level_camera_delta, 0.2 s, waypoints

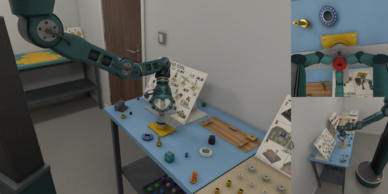R 76 577 1003, 0 100 0, 4 0 100, 33, tips 0 -25 136, 22 12 136, -21 12 136. Base. Camera 1529, -1 44 90, 100 2 0

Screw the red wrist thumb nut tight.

R500500500500455500503t500499501i501501500m500500500 B500500500
